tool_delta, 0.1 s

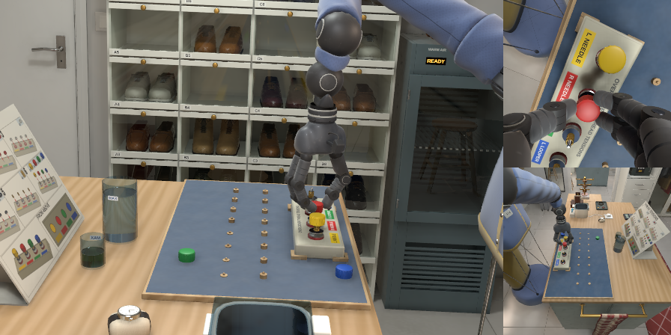R 161 512 1478, 1 100 0, -95 1 -32, 21, tips 0 -24 176, 15 17 177, -15 22 178. Camera 610, 1 29 96, 100 -4 0

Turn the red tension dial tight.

R497501500500500496486t500502500i500499500m500499500
